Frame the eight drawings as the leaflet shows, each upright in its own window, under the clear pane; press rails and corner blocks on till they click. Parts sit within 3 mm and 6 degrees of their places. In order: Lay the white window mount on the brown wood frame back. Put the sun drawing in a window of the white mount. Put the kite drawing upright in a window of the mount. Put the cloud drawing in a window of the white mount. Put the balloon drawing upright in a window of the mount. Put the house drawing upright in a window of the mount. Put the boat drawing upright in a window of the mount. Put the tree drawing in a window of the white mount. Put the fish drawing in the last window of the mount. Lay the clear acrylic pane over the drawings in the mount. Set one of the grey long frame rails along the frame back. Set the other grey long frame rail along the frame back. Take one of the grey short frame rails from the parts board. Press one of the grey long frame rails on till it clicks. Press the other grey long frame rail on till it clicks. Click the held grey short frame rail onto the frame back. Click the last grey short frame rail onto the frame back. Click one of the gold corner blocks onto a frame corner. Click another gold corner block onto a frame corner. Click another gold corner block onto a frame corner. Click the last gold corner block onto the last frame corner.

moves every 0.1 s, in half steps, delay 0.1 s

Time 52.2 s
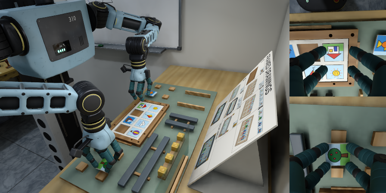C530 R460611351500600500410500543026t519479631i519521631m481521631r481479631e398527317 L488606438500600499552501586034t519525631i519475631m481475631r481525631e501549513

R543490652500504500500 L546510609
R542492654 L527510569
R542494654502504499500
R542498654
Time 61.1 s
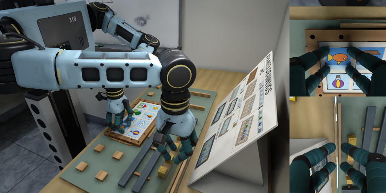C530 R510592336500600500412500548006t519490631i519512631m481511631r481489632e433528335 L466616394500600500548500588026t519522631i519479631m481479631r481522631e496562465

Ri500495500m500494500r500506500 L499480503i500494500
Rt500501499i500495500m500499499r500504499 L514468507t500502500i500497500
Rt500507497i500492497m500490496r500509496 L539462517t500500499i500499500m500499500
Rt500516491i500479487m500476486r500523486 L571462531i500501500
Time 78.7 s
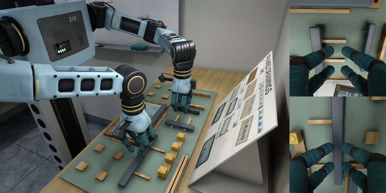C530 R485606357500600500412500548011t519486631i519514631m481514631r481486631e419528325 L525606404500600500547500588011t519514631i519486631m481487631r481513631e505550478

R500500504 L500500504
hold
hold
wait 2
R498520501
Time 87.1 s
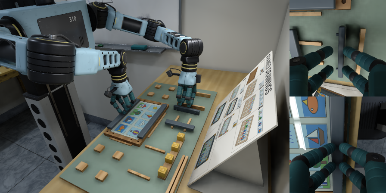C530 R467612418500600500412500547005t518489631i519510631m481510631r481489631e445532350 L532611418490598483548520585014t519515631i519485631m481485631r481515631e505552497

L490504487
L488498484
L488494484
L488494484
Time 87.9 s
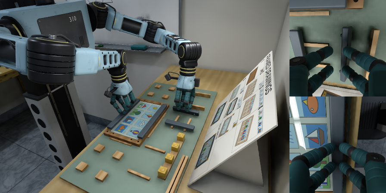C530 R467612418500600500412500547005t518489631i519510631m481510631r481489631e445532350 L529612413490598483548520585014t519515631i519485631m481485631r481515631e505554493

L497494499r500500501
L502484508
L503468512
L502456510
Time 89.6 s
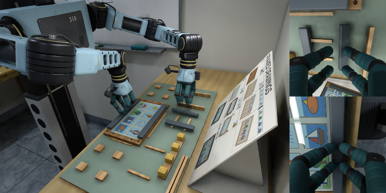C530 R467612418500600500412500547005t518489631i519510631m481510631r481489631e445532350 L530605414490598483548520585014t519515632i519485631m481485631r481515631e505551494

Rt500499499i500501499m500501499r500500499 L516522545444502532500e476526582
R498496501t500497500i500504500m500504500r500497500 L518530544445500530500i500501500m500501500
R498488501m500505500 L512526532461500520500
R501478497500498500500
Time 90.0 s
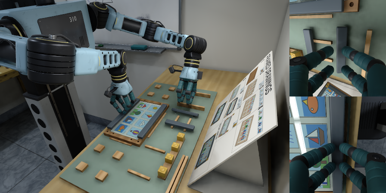C530 R467612419500600500412500547006t518488630i519511630m481510631r481489631e445532350 L531607419476588460544547577011t519513632i519486631m481486631r481514631e502555505

R522470485500486500500m500501500 L501504506
R551468472500468500500 L498500501
R586472456500440500500
R610476447500416500500
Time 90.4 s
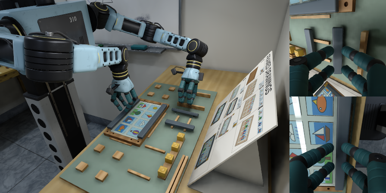C530 R470608417500600500409500541011t518486631i519514631m481514631r481486631e444530349 L532609421472583452542556572011t519513632i519486631m481486631r481514631e501556507

R625482440500398500500
R630486438500390500500
R629490436501388497500
R629492436501386497500
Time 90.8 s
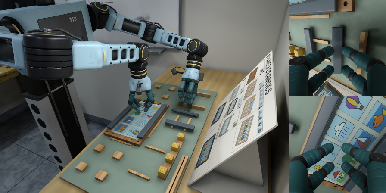C530 R490605408499600500400499492011t518486631i519514631m481514631r481486631e445529350 L533609421472583452542556572011t519513632i519486631m481486631r481514631e501556508

R629496436501386497500
R627500437501388497500
R609508445500406496500
R587514455500428496500
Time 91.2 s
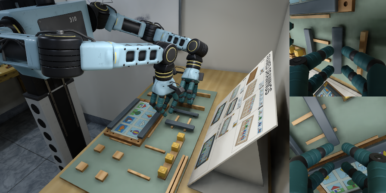C530 R511604398498600500425499434011t518486631i519514631m481514631r481486631e449532358 L533609421472583452542556572011t519513632i519486631m481486631r481514631e501556508

R553512471500456496500
hold
R506502495498492496500
hold
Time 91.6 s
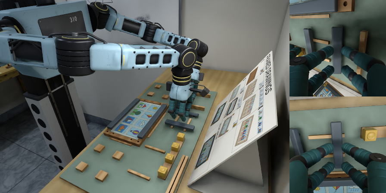C530 R522606393499600501449500414011t518486631i519514631m481514631r481486631e452536367 L533609421472583452542556572011t519513632i519486631m481486631r481514631e501556508

hold
hold
hold
hold
R495500498
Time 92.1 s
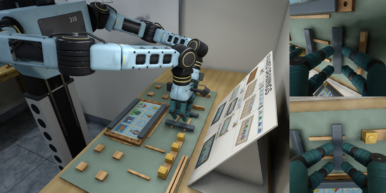C530 R523606393500600500450500413011t518486631i519514631m481514631r481486631e452536367 L533609421472583452542556572011t519513632i519486631m481486631r481514631e501556508

hold
hold
R495498498
hold
hold
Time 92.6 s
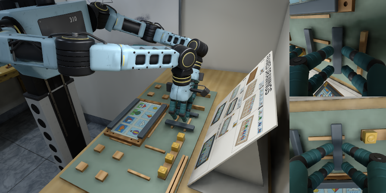C530 R523607392500600500450500413011t518486631i519514631m481514631r481486631e452536367 L533609421472583452542556572011t519513632i519486631m481486631r481514631e501556508

hold
R498520501500496500500
R500540500500494500500
R498546501
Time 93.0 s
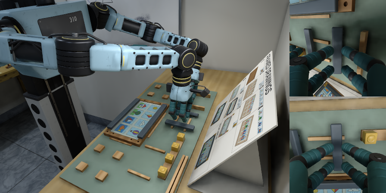C530 R523608392500600500451500413011t518486631i519514631m481514631r481486631e452536367 L532609421472583452542556572011t519513632i519486631m481486631r481514631e501556508

R497534499499496498500
R497518499
hold
R496502500
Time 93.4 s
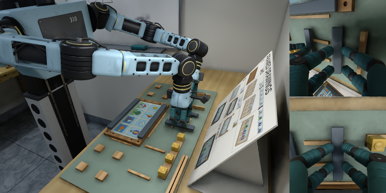C530 R523613392500600500453500412011t518486631i519514631m481514631r481486631e452539370 L533609421472583452542556572011t519513632i519486631m481486631r481514631e501556508

R496500500
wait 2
Rt500504500i500496500m500495500r500505500
hold
Rt500504500i500496500m500495500r500505500
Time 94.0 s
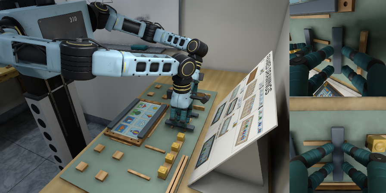C530 R523614392500600500453500412010t518487631i519513631m481513631r481487631e452540370 L533609421472583452542556572011t519513632i519486631m481486631r481514631e501556508

Rt500504500i500496500m500495500r500505500
Rt501500500i500500501m500499500r500501500
Rt500504498i500494497m500493497r500507497
Rt500508496i500488494m500487493r500513493
Rt500511495i500484492m500483491r500517491
R497494499
R497480499t500510495
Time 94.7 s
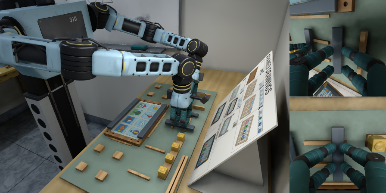C530 R523614393500600500453500412004t519490631i519511631m481510631r481490631e452540370 L533609421472583452542556572011t519513632i519486631m481486631r481514631e501556508

R486464498
R466448494
R437444487
R404446483
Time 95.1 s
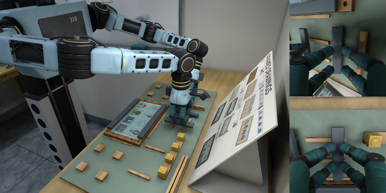C530 R522609392500600500453500412004t519490631i519511631m481510631r481490631e451537366 L533609421472583452542556572011t519513632i519486631m481486631r481514631e501556508

R378456479
R362464478
R355476477
R354486475e426472411
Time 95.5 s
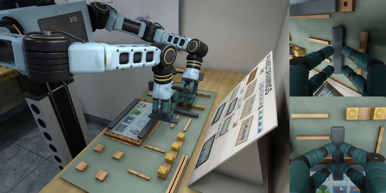C530 R505602389502600499453500412004t519490631i519511631m481510631r481490631e443530347 L532609421472583452542556572011t519513632i519486631m481486631r481514631e501556508

R355500477
R355512477
R372528480
R401542486
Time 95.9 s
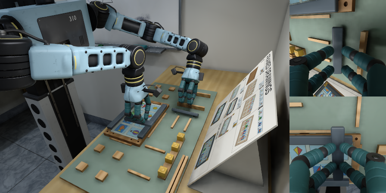C530 R483601385502600499453500412004t519490631i519511631m481510631r481490631e430526332 L532609421472583452542556572011t519513632i519486631m481486631r481514631e501556507

R437542492
R465530496
hold
R494504501501500502500
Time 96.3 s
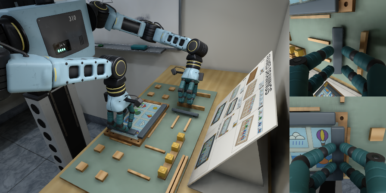C530 R470607383501600500453500412004t519490631i519511631m481511631r481490631e424528327 L532609421472583452542556572011t519513632i519486631m481486631r481514631e501556507

hold
hold
hold
hold
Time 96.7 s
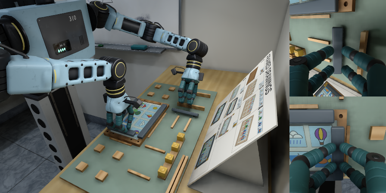C530 R469608384500600500453500412004t519490631i519511631m481511631r481490631e423528327 L532609421472583452542556572011t519513632i519486631m481486631r481514631e501556507

R499500498
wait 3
R497506495
R496512491
R496514491
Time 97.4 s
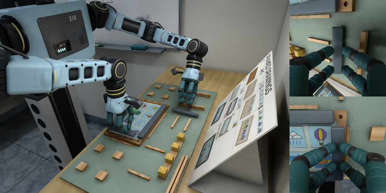C530 R470608383500600500453500412004t519490631i519511631m481510631r481490631e423528327 L532609421472583452542556572011t519513632i519486631m481486631r481514631e501556507

R497512495
R498510496
R497510499
R498512501
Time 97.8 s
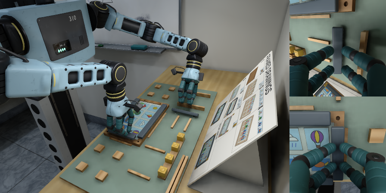C530 R469610382500600500453500412004t519490631i519511631m481511631r481490631e423529327 L532609421472583452542556572011t519513632i519486631m481486631r481514631e501556507

R498514501
hold
hold
hold
